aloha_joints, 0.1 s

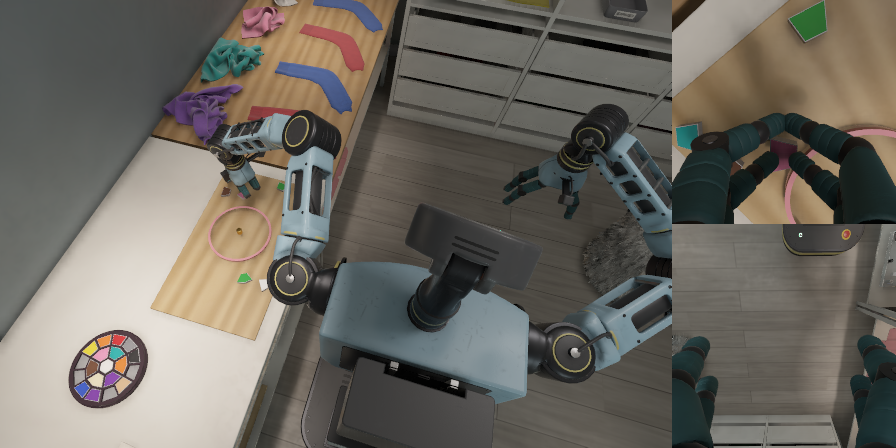R joints 105 52 -72 107 -71 115 150, 412 -213 1091, 0 0 -100, 0 100 0, 112, tips 19 -66 131, 19 66 131, -19 66 131, -19 -66 131. L joints 115 5 123 93 -111 -60 -32, 406 526 841, 9 -6 -99, -60 -80 0, 0, tips 19 6 129, 19 -5 129, -19 -12 130, -19 12 130. Torso joints 630. Base. Camera -174 102 1791, 49 12 -86, 28 -96 2
[2.000, 0.092, 2.151, 1.616, -1.941, -1.044, -0.559, 0.00, 0.019, 0.006, 0.129, 0.019, -0.005, 0.129, -0.019, -0.012, 0.130, -0.019, 0.012, 0.130, 1.829, 0.909, -1.258, 1.864, -1.244, 2.007, 2.624, 1.00, 0.019, -0.066, 0.131, 0.019, 0.066, 0.131, -0.019, 0.066, 0.131, -0.019, -0.066, 0.131, 0.630, 0.000, 0.000, 0.000]

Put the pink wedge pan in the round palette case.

[2.062, 0.093, 2.069, 1.789, -1.897, -1.037, -0.492, 0.00, 0.019, -0.003, 0.125, 0.019, 0.008, 0.121, -0.019, 0.006, 0.121, -0.019, -0.006, 0.121, 1.829, 0.909, -1.258, 1.864, -1.243, 2.007, 2.625, 1.00, 0.019, -0.066, 0.131, 0.019, 0.066, 0.131, -0.019, 0.066, 0.131, -0.019, -0.066, 0.131, 0.630, 0.000, 0.000, 0.000]
